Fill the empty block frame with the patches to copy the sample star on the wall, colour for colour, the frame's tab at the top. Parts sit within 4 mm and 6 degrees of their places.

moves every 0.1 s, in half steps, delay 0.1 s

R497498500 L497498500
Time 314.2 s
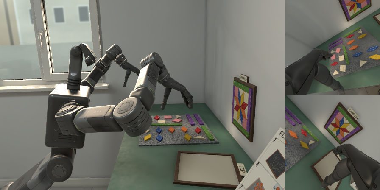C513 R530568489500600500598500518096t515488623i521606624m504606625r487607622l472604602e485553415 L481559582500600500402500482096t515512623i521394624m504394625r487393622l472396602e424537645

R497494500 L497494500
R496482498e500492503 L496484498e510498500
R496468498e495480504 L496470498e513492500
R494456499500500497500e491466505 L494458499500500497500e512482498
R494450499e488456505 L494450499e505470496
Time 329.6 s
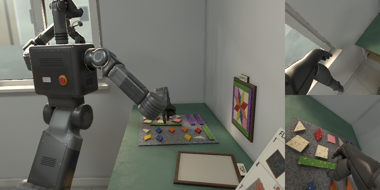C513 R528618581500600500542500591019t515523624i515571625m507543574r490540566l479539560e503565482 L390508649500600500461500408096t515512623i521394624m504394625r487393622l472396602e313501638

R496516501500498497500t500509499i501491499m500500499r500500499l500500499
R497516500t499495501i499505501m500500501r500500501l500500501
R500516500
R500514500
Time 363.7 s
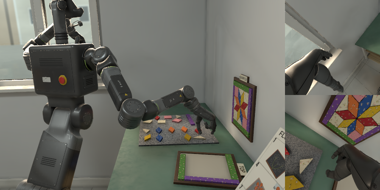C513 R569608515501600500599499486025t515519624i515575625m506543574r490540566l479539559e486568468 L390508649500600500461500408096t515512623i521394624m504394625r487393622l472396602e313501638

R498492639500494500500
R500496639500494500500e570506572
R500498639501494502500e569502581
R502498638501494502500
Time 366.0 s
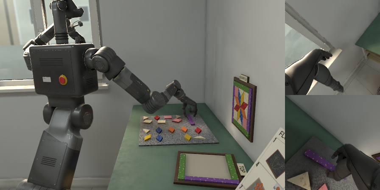C513 R569617601501600500600499498025t515519624i515575625m506543574r490540566l479539559e507575531 L390509649500600500461500408096t515512623i521394624m504394625r487393622l472396602e313501638

R499496496
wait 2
R499498498
R499500498t500502500i500498500
R499506498501500502500t500505500i500495500
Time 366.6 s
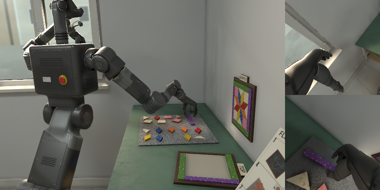C513 R569617600501600500600499498025t515519624i515575625m506543574r490540566l479539559e507575530 L390509649500600500461500408096t515512623i521394624m504394625r487393622l472396602e313501638

R499514498
R499522498501498502500t500504500i500496500
R499522498t500504500i500496500
R497514500t500504500i500496500
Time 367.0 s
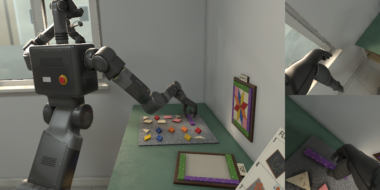C513 R569620600500600500600500498019t515523624i515570625m506543574r490540566l479539559e506575530 L390509649500600500461500408096t515512623i521394624m504394625r487393622l472396602e313501638

R497504500500500500500t500504500i500495500
Rt500504500i500495500
R499498498t500504500i500495500
Rt500505500i500497500
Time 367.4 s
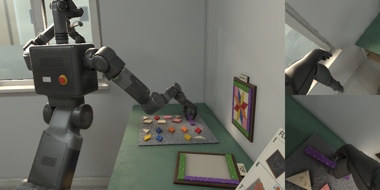C513 R569622600500600500600500498012t515528624i515565625m506543574r490540566l479539559e506575530 L390509649500600500461500408096t515512623i521394624m504394625r487393622l472396602e313501638

Rt500502499i500497499m500500499r500500499
Rt500502499m500500498r500500498l500500499
Rm500500497r500500497l500500498
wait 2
R499490498
R499480498
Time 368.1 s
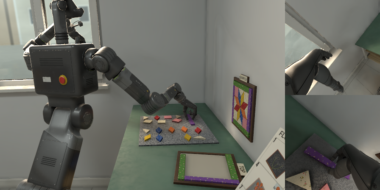C513 R569622600499600500600501498011t515528624i515564625m506544571r490540563l478539557e506575530 L390509649500600500461500408096t515512623i521394624m504394625r487393622l472396602e313501638

R499468483500494500500
R495460460500486500500e517490442
R493462415500474500500e520482385
R488466381501462502500
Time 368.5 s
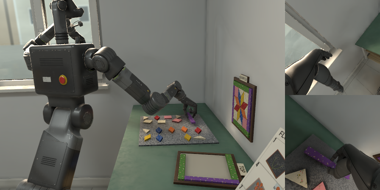C513 R569617597500600500600500502011t515528624i515564625m506544571r490540563l478539557e507575526 L390509650500600500461500408096t515512623i521394624m504394625r487393622l472396602e313501638

R485474362501454502500e493470327
R484478361500452500500e473468338
R484486361500452500500e460462347
R487486361498452501500e455450356
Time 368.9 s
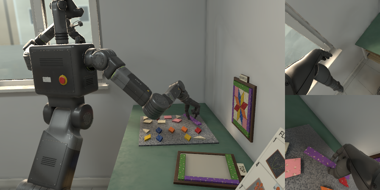C513 R566613573499600500596501529011t515528624i515564625m506544571r490540563l478539557e507569495 L390508649500600500461500408096t515512623i521394624m504394625r487393622l472396602e313501638

R485490359498452501500e448444370
R486492356498450501500e440442383
R485498352500450500500e436440397
R486500354500450500500e439444416
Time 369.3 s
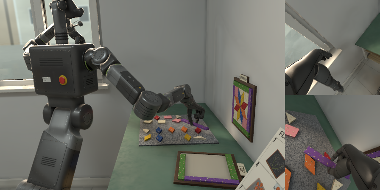C513 R564611545499600500581501559011t515528624i515564625m506544571r490540563l478539557e497559469 L390508649500600500461500408096t515512623i521394624m504394625r487393622l472396602e313501638

R486500354500452500500e436468438
R487502355497452500500e435516471
R486508356498450501500e440552500
R482514362500448500500e462542508
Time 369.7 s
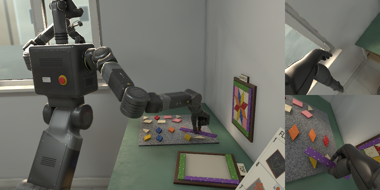C513 R561611516500600499558501581011t515528624i515564625m506544571r490540563l478539557e484554456 L390508649500600500461500408096t515512623i521394624m504394625r487393622l472396602e313501638

R484518379501454502500
R487520399498462501500
R492522427498472501500
R494522448498480501500
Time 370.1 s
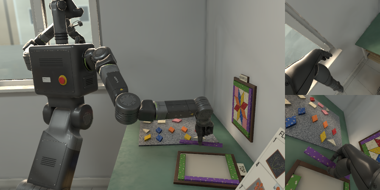C513 R559614492500600500532500595011t515528624i515564625m506544571r490540563l478539557e479558457 L390508649500600500461500408096t515512623i521394624m504394625r487393622l472396602e313501638

R494520471498488501500
R497516487
R497510497
hold
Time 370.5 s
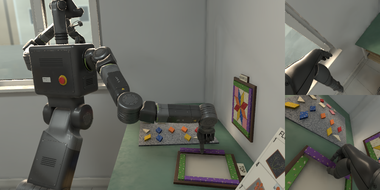C513 R558618484500600500522500597011t515528624i515564625m506544571r490540563l478539557e481558458 L390508649500600500461500408096t515512623i521394624m504394625r487393622l472396602e313501638

hold
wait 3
R499498506
hold
hold
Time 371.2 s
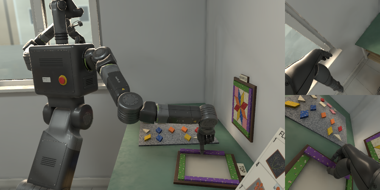C513 R558619484499600499522501597011t515528624i515564625m506544571r490540563l478539557e481558458 L390508649500600500461500408096t515512623i521394624m504394625r487393622l472396602e313501638

hold
R501500504500498497500
R502502506
R501506504
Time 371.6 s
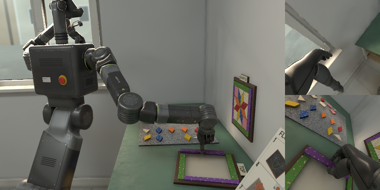C513 R558619484500600500522500598011t515528624i515564625m506544571r490540563l478539557e481559458 L390508649500600500461500408096t515512623i521394624m504394625r487393622l472396602e313501638

R500508503
R500508503
hold
hold
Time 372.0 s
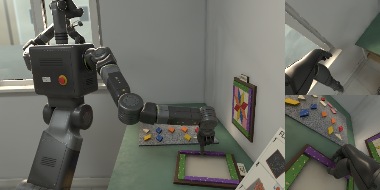C513 R558621485501600500521500598011t515528624i515564625m506544571r490540563l478539557e481560459 L390508649500600500461500408096t515512623i521394624m504394625r487393622l472396602e313501638

R500498500
R502498499
R502496496
R502496496
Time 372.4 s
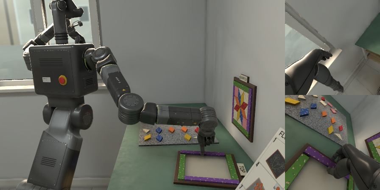C513 R559621484501600500521500598011t515528624i515564625m506544571r490540563l478539557e482560459 L390508649500600500461500408096t515512623i521394624m504394625r487393622l472396602e313501638

R500496497
hold
hold
R498498501
hold
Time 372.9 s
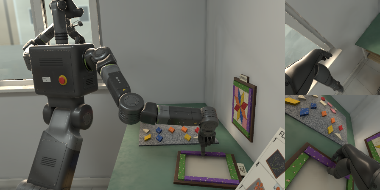C513 R559621483501600500521500598011t515528624i515564625m506544571r490540563l478539557e482559459 L390508649500600500461500408096t515512623i521394624m504394625r487393622l472396602e313501638

hold
R500498500500502500500
R499498498502504499500
hold
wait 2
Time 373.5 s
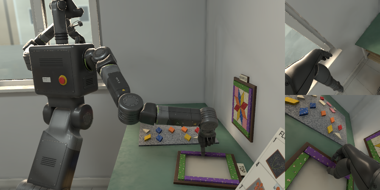C513 R559621483501600500523499597011t515528624i515564625m506544571r490540563l478539557e481560459 L390508649500600500461500408096t515512623i521394624m504394625r487393622l472396602e313501638

R500500503i500499500m500500499l500500499
Rt500501500l500500499
Rt500499500i500501500m500500501l500500501
R500498503t500498500i500501500m500500501l500500501
R500498510t500498500i500502500
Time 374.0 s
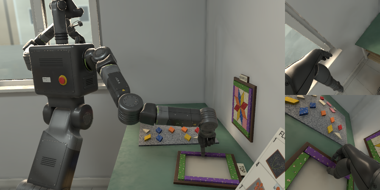C513 R559622483501600500523499597012t515527624i515565625m506544571r490540563l478539557e481560459 L390508649500600500461500408096t515512623i521394624m504394625r487393622l472396602e313501638

R503498516t500497500i500503500
R502496519t500494500i500507500r500500501
R502496519t500493500i500509500m500500501r500500502l501500501
R501498514t500494500m500500502
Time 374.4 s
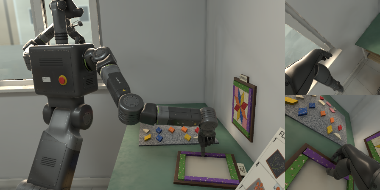C513 R559622485501600500523499597018t515523625i515568625m506544572r490540563l478539558e482560459 L390508649500600500461500408096t515512623i521394624m504394625r487393622l472396602e313501638

R500498510r500500502l501500501
R501494504l500500501
R498486504m500500501
R492470506500496500500
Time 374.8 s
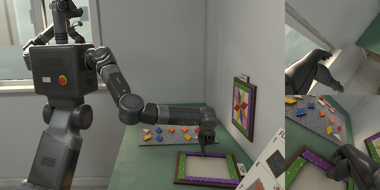C513 R560621486501600500523499597028t515516625i515575625m506544574r490540566l478539559e482560459 L390508649500600500461500408096t515512623i521394624m504394625r487393622l472396602e313501638

R479456515498492501500t500502499
R451452541500478500500t500502500
R418456564500464500500e460510489
R398466581501454502500e457518494
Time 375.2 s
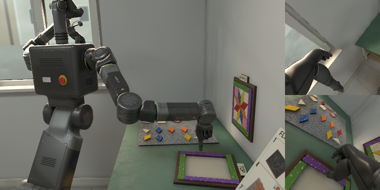C513 R554614491501600500513500599026t515518624i515575625m506544574r490540566l478539559e477559456 L390508649500600500461500408096t515512623i521394624m504394625r487393622l472396602e313501638

R394476585500452503500
R390486587500450503500e464524504
R392490586500450500500e468530511
R392496586501450502500
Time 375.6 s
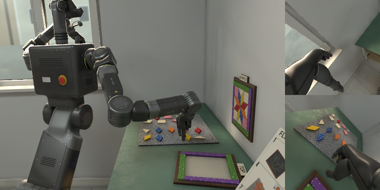C513 R536610505501600500486500599026t515518625i515575625m506544574r490540566l478539559e471562456 L390508649500600500461500408096t515512623i521394624m504394625r487393622l472396602e313501638

R392500586500452503500
R392506586500452503500
R395512586501452502500
R410518574501458502500
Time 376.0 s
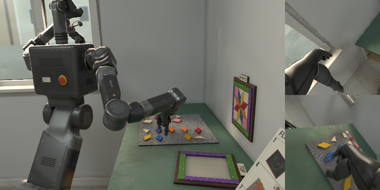C513 R515610521501600499455501589026t515518625i515575625m506544574r490540566l478539559e467565457 L390508649500600500461500408096t515512623i521394624m504394625r487393622l472396602e313501638

R429520558501466502500
R451522541501476502500
R469524528500486500500
R483522517500492500500
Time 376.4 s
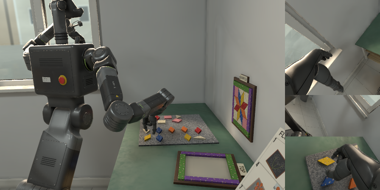C513 R500614533500600500435500576026t515519625i515575625m506544574r490540566l478539559e469567459 L390508649500600500461500408096t515512623i521394624m504394625r487393622l472396602e313501638

R492516509
hold
hold
hold
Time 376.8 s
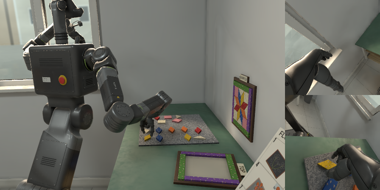C513 R498617535500600500432500574026t515519625i515575625m506544574r490540566l478539559e469568460 L390508649500600500461500408096t515512623i521394624m504394625r487393622l472396602e313501638

hold
hold
R501500502
hold
R501500502
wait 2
R498504504500498500500t500499500i500502500
R495510507500494500500
R498518507i500501500
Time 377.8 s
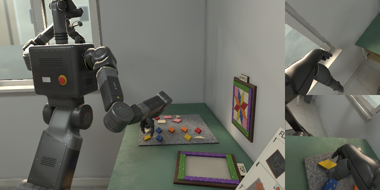C513 R498617535500600500432500573026t515518625i515575625m506544574r490540566l478539559e469568461 L390508649500600500461500408096t515512623i521394624m504394625r487393622l472396602e313501638

R498520504t500499500
R500518503
R498512501
R501506502
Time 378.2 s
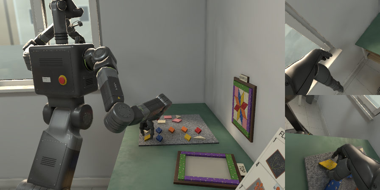C513 R497622535500600500430500572028t515517625i515576625m506544574r490540566l478539559e469569462 L390508649500600500461500408096t515512623i521394624m504394625r487393622l472396602e313501638

hold
hold
hold
Rt500506500i500495500
hold
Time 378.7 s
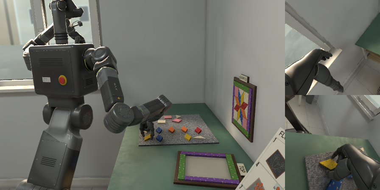C513 R497622535500600500430500572028t515517625i515576625m506544574r490540566l478539559e469570462 L390508649500600500461500408096t515512623i521394624m504394625r487393622l472396602e313501638

Ri500495500
Rt500505500i500495500
Rt500504500i500495500
Rt500500499i500499500
Rt500502499i500497499m500500499r500500499l501500499
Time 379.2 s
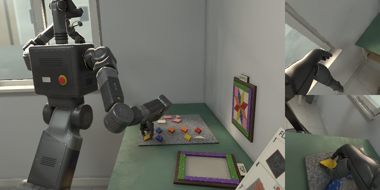C513 R497622535500600500430500572018t515524625i515570626m506544574r490540566l478539559e469570462 L390508649500600500461500408096t515512623i521394624m504394625r487393622l472396602e313501638

Rm500500498r500500498
Rt500505499i500496499m500500497l501500498
Rt500505500r500501498
R500494503t500504500m500500498
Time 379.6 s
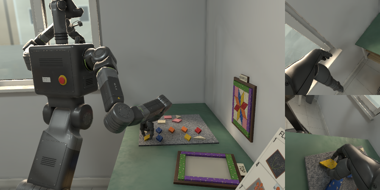C513 R497622535500600500430500572018t515523624i515570625m507544572r490540564l479539558e469570462 L390508649500600500461500408096t515512623i521394624m504394625r487393622l472396602e313501638

R500486503l500501499
R506476495500504500500r500500499
R518466480500512500500
R536462455500528500500
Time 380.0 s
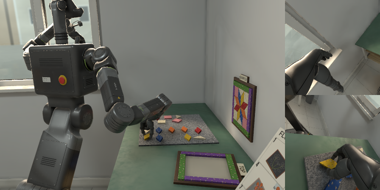C513 R498620535500600500431500572018t515524625i515570625m507544571r490541563l479540557e469569461 L390508649500600500461500408096t515512623i521394624m504394625r487393622l472396602e313501638

R558464426500546500500
R578472405498558501500e450486477
R586480396498562501500
R586486396500564500500e462500495
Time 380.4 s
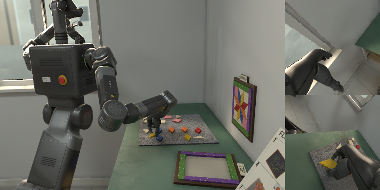C513 R508613522500600500452500588018t515524625i515570625m507544570r490541563l479540557e463565456 L390508649500600500461500408096t515512623i521394624m504394625r487393622l472396602e313501638

R586490396500566500500e469516510
R585492399500566500500e482520512
R585496399499564498500e498510507
R586498396499564498500e507500499
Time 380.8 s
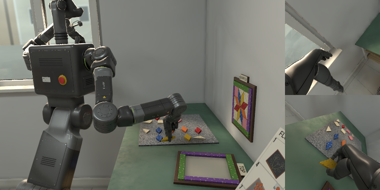C513 R527611500500600501499499600018t515524625i515570625m507544570r490541563l479540557e457567457 L390508649500600500461500408096t515512623i521394624m504394625r487393622l472396602e313501638

R586500396497564500500
R587502398497564500500
R587504398497564500500
R585508399499564498500
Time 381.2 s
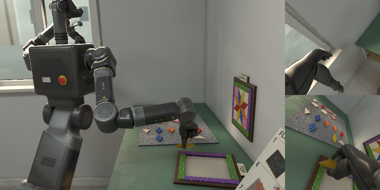C513 R541611481499600501536499593018t515524625i515570625m507544570r490541563l479540557e460567457 L390508649500600500461500408096t515512623i521394624m504394625r487393622l472396602e313501638

R585514399499564498500
R580518408499560498500
R567518424496550498500
R551520443496536498500
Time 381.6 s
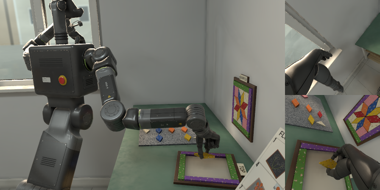C513 R557614462500600502571499570018t515524625i515570625m507544570r490541563l479540557e467566458 L390508649500600500461500408096t515512623i521394624m504394625r487393622l472396602e313501638

R535520461496526498500
R521520478499516498500
R512516490497508500500
R506510498
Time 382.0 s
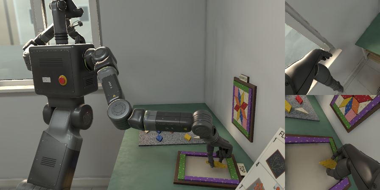C513 R565618452500600501584499555018t515524625i515570625m507544570r490541563l479540557e473565459 L390508649500600500461500408096t515512623i521394624m504394625r487393622l472396602e313501638

R501504502
hold
hold
hold
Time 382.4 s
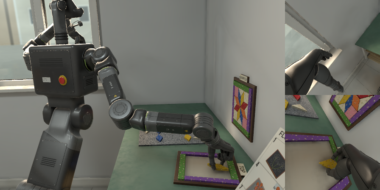C513 R566620452500600500584500554018t515524625i515570625m507544570r490541563l479540557e474565460 L390508649500600500461500408096t515512623i521394624m504394625r487393622l472396602e313501638

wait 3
R498496504
hold
R500496503500502500500
hold
hold
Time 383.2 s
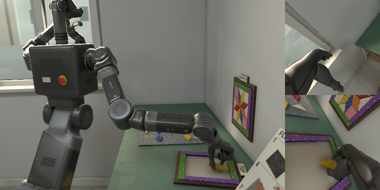C513 R566619452500600500585500553018t515524625i515570625m507544570r490541563l479540557e474565460 L390508649500600500461500408096t515512623i521394624m504394625r487393622l472396602e313501638

R497498503
R498502504502502499500
R498506504
R500510503
R498510501
